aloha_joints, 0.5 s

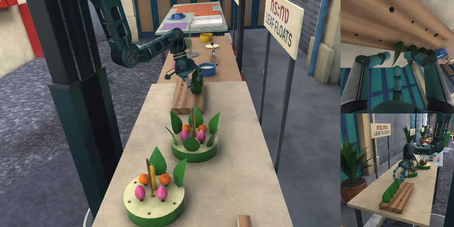R joints -69 3 96 -22 -102 -34, 252 345 112, 17 47 -87, -29 86 42, 37, tips 0 -27 152, 23 13 152, -23 13 153. Torso joints 839. Base. Camera 690 -760 629, -40 77 -50, 90 42 -8
[-1.205, 0.055, 1.671, -0.379, -1.783, -0.589, 0.25, 0.000, -0.027, 0.152, 0.023, 0.013, 0.152, -0.023, 0.013, 0.153, 0.839, 0.000, 0.000, 0.000]

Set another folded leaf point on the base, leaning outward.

[-1.212, 0.115, 1.488, -0.371, -1.670, -0.537, 0.15, 0.000, -0.020, 0.152, 0.016, 0.010, 0.152, -0.015, 0.009, 0.152, 0.839, 0.000, 0.000, 0.000]
